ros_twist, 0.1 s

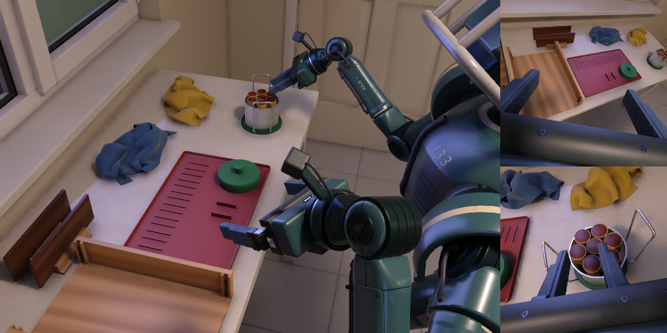R 541 -483 941, 79 14 -60, 18 -98 1, 37. L 347 259 1187, 75 -44 -50, -49 -87 4, 110. Base. Camera 202 749 1669, 25 -74 -62, -95 -32 0

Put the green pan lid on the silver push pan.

right_twist: {linear: {x: -0.032, y: 0.163, z: 0.060}, angular: {x: 0.00, y: 0.15, z: -0.01}}
right_gripper: {position: 0.044}
left_twist: {linear: {x: 0.000, y: 0.000, z: 0.000}, angular: {x: 0.00, y: 0.00, z: 0.00}}
left_gripper: {position: 0.110}
cmd_vel: {linear: {x: 0.000, y: 0.000}, angular: {z: 0.00}}
